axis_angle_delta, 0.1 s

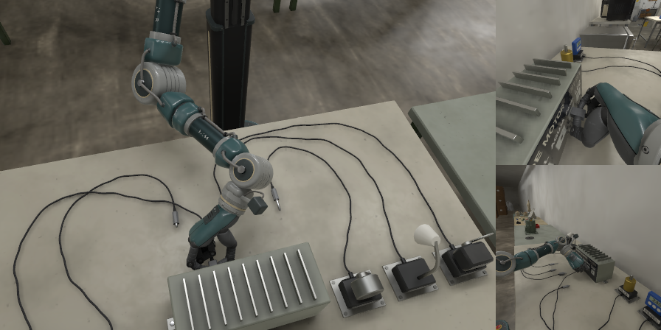R 670 -303 44, 62 -8 -78, -10 -99 2, 6, tips 17 32 107, 18 61 109, 6 45 62, -10 44 56, -23 42 51. Base. Camera 896 -362 807, -49 24 -84, 35 93 6

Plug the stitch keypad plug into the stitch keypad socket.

position: -0.7 0.1 0.4; rotation: -0.63 0.25 -0.74 0.7; gripper: 0.7; thumb: 0.0 -0.1 0.0; index: 0.1 0.1 0.0; middle: 0.0 0.0 -0.1; ring: 0.0 0.0 0.0; little: 0.0 0.0 0.0
base: 0.0 0.0 0.0
